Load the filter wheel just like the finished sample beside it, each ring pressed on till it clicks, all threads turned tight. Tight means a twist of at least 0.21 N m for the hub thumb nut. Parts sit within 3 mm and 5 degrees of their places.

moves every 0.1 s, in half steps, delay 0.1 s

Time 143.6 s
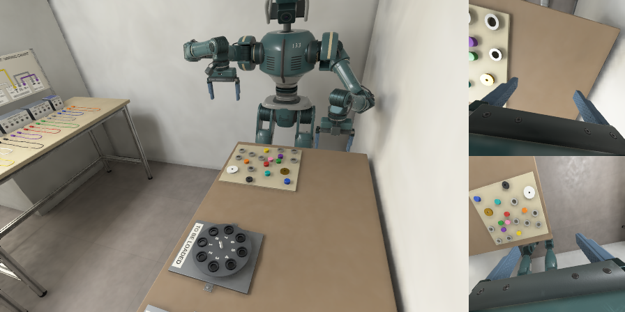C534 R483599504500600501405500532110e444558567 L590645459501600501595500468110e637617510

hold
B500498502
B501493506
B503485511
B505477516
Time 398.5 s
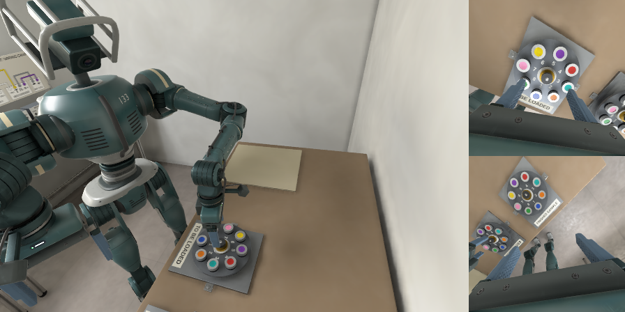C534 R421599307500600501422500438110e348560309 L476645364500600500498500400087e492588437

L498450499500452500500e504472498
L500448500502448501500
L500458500502456501500
L500472500500470500500
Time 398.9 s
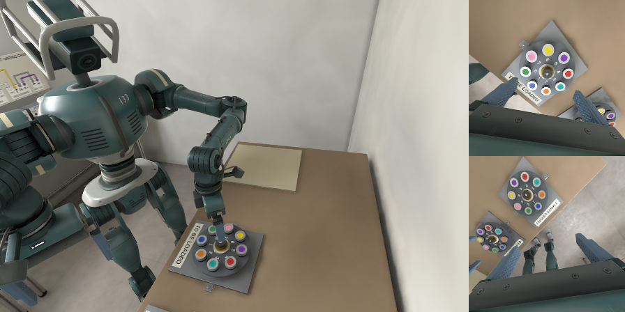C534 R421599307500600501422500438110e348560309 L476634364500600501532501405110e493583437

L500486500500486500500
hold
L500500500
L500502500500500500500
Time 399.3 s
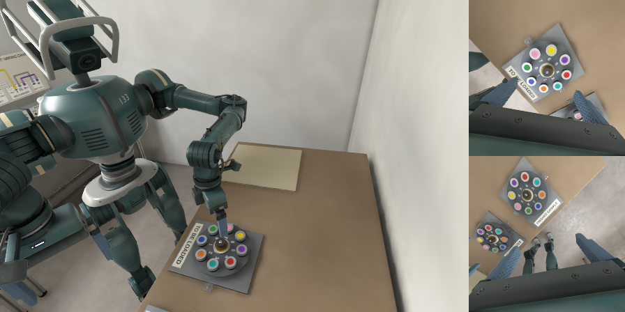C534 R421599307500600501422500438110e348560309 L476632364500600501541501409110e493582436

hold
hold
hold
hold
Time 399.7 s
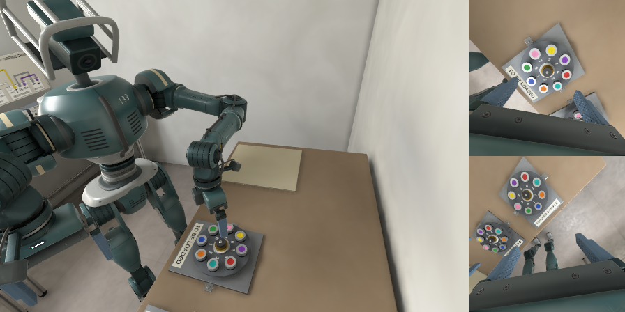C534 R421599307500600501422500438110e348560309 L476632364500600501541501409110e493582436

hold
hold
hold
hold
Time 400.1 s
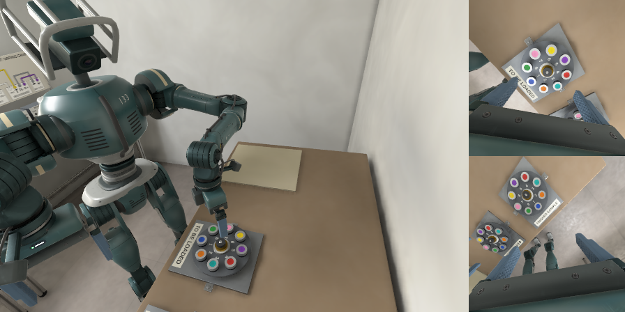C534 R421599307500600501422500438110e348560309 L476632364500600501541501409110e493582436

done
